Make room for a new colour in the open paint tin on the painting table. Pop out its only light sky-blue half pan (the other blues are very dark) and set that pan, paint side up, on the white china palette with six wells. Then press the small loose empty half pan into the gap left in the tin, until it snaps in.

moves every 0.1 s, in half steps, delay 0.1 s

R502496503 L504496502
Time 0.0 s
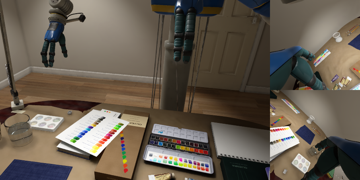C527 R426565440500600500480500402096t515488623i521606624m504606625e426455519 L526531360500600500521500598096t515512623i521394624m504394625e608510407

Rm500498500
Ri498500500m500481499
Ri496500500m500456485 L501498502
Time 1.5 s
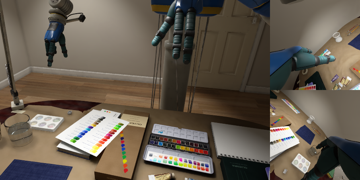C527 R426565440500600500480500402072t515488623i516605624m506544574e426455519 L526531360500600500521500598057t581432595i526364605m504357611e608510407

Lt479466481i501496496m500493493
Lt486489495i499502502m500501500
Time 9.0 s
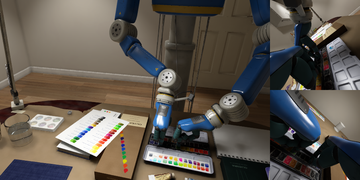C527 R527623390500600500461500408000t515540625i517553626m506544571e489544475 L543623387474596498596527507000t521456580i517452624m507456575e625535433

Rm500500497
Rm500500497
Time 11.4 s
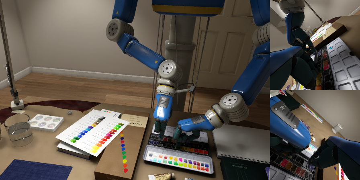C527 R526615391500600500461500408000t514539625i516553626m506545563e483544477 L543623387474597498596526507000t521456580i517450625m507456575e627535433

R414466523499508498500 L533434502i500502500e571462480
R400470531500510500500 L552432505500502500500
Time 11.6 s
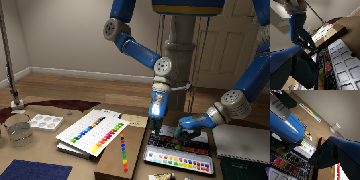C527 R519612392500600500458500409000t514539625i516553626m506545563e477543481 L545618386474597498596526507000t521456580i517450625m507456575e634531431

R394476530500510500500e429480542 L563438507
R394486530500510500500e434478541 L571448507
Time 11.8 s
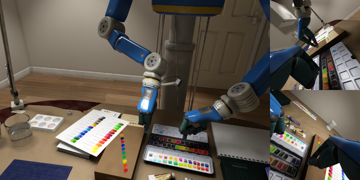C527 R508609395500600500455500411000t514539625i516553626m506545563e470542486 L551611387474597498596526506000t521456580i517452625m507456575e643527430

R391492529500510500500e438476541 L574452505
R391496529500510500500e444474542 L576454504i500499500
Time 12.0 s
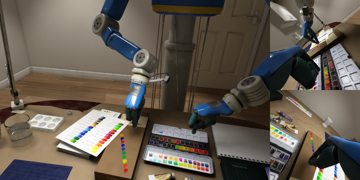C527 R498608398500600500452500412000t514539625i516553626m506545563e464539490 L558606387474597498596526506000t521456580i517453624m507456575e650523431

R392498531500510500500e447472539 L576454504
R392498531500510500500e451470539 L569458505
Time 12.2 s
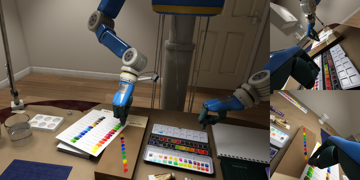C527 R487608401500600500449500414000t514539625i516553626m506545563e458536495 L566602387474597498596526506000t521456580i517454624m507456575e657519433

R391498529498510501500e455470536 L559464505i500498501
R391498529500510500500e455468534 L547470504i500498501
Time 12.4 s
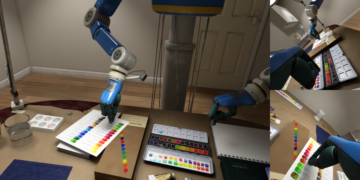C527 R476608404501600500446500416000t514539625i516553626m506545563e453533499 L572598388474597498596526506000t521456580i518454624m507456575e662516435

R391498529500512500500e458466531 L536476502
R391498529500512500500e462466529 L524484503
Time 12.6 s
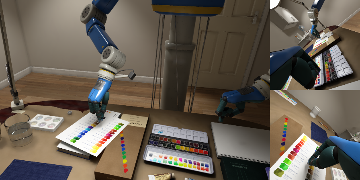C527 R465608407500600500443500418000t514539625i516553626m506545563e449530502 L577595388474597498596526506000t521456580i518453624m507456575e665514436

R391498529498510501500e465466527
R392502531500510500500e467466523
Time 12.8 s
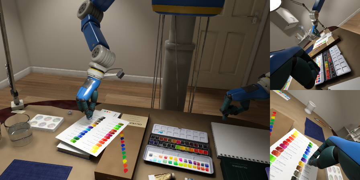C527 R454608410500600500440500420000t514539625i516553626m506545563e445526505 L579594388474597498596526506000t521456580i518452625m507456575e666514437

R392502531500510500500
R392508531501510502500
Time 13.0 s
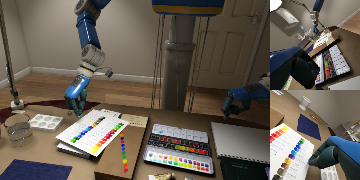C527 R444608412500600500437500422000t514539625i516553626m506545563e442523507 L579594388474597498596526506000t521456580i518452625m507456575e666514437

R394514530501510502500 L501498502
R403518526500510500500
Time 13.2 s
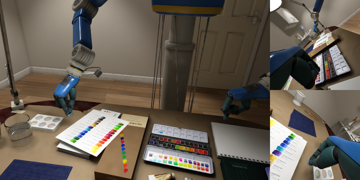C527 R433609415500600500435500424000t514539625i516553626m506545563e441521508 L579594388474597498596526506000t521456580i518452625m507456575e666514437

R418522523500508500500
R441520517498506501500
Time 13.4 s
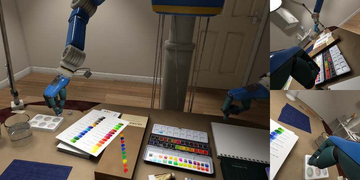C527 R423612418501600500432500427000t514539625i516553626m506545563e440520508 L579594388474597498596526506000t521456580i518452625m507456575e666514437

R456516514498504501500
R476510507e498496490
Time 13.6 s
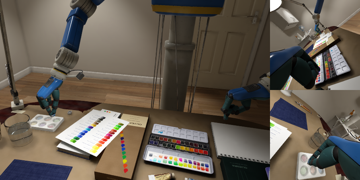C527 R418614419500600500431500428000t514539625i516553626m506545563e440520508 L579594388474597498596526506000t521456580i518452625m507456575e666514437

Re497496492
R499498503
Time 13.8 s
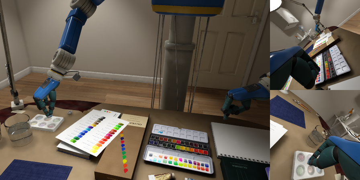C527 R415615420500600499431500428000t514539625i516553626m506545563e439519507 L579594388474597498596526506000t521456580i518452625m507456575e666514437

hold
hold
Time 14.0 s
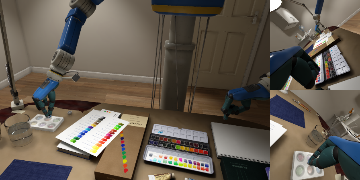C527 R415615420500600499431500428000t514539625i516553626m506545563e439519507 L579594388474597498596526506000t521456580i518452625m507456575e666514437

R501496502
hold
R503496501
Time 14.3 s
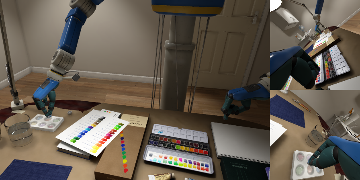C527 R415615420500600500431500428000t514539625i516553626m506545563e439519507 L579594388474597498596526506000t521456580i518452625m507456575e666514437

L503498501
R503496501
hold
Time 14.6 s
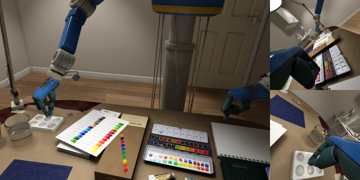C527 R415615420500600500430500428000t514539625i516553626m506545563e439519507 L579594388474597498596526506000t521456580i518452625m507456575e666514437

hold
R501506502
R500516500
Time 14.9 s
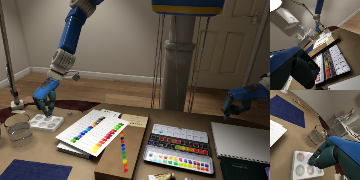C527 R415615420500600499430500428000t514539625i516553626m506545563e440520507 L579594388474597498596526506000t521456580i518452625m507456575e666514437

R500520500
R499518498
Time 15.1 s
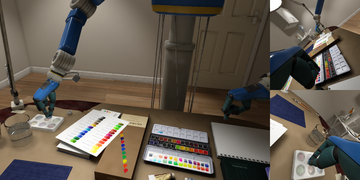C527 R415617420500600500430500428000t514539625i516553626m506545563e441521506 L579594388474597498596526506000t521456580i518452625m507456575e666514437

R500512500
R500508500
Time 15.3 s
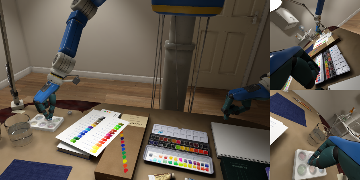C527 R415619420500600499430500428000t514539625i516553626m506545563e442522505 L579594388474597498596526506000t521456580i518452625m507456575e666514437

R501506502
Rt504528487
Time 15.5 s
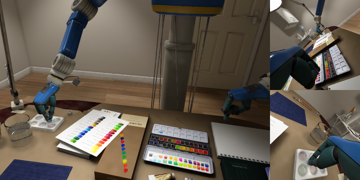C527 R415620420500600500430500428000t514539625i516553626m506545563e442523504 L579594388474597498596526506000t521456580i518452625m507456575e666514437

R501500502t503521491i504480491m500500503
Rt502506497i501497498m500499506
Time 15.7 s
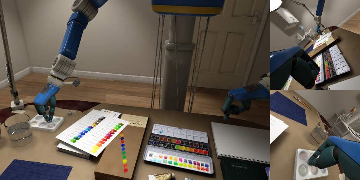C527 R415621420500600499431500428000t514539625i516553626m506545563e442523504 L579594388474597498596526506000t521456580i518452625m507456575e666514437

Rt501496499i500505499m500499510
Rt501495499i499507499m500499509
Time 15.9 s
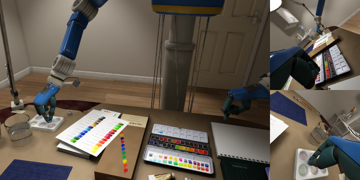C527 R415621420500600499431500428000t515539625i516554626m506544567e442523504 L579594388474597498596526506000t521456580i518452625m507456575e666514437

Rt500494500i499506499
Rt500496500i499504500
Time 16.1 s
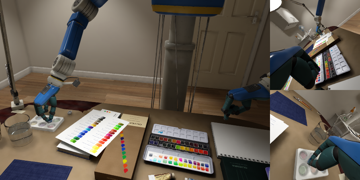C527 R415621420500600499431500428000t515536624i516558625m506543573e442523504 L579594388474597498596526506000t521456580i518452625m507456575e666514437

Rt500499501i500501501
hold
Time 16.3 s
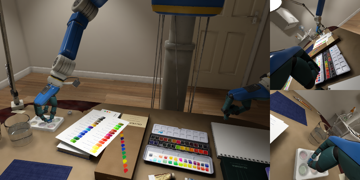C527 R415621420500600499431500428003t515533624i516560625m506543574e442523504 L579594388474597498596526506000t521456580i518452625m507456575e666514437

Rt500501500
hold
hold
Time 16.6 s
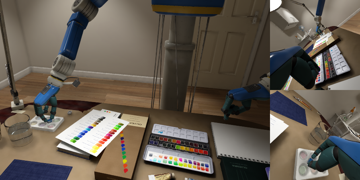C527 R415621420500600499431500428002t515534625i516560626m506543574e442523504 L579594388474597498596526506000t521456580i518452625m507456575e666514437

hold
R509476513500492500500
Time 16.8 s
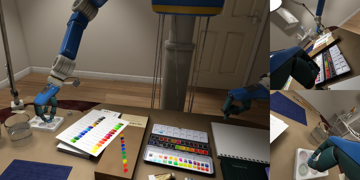C527 R415621420500600499431500428002t515534624i516560626m506543574e442523504 L579594388474597498596526506000t521456580i518452625m507456575e666514437

R519458528500480500500
R532456553501460502500
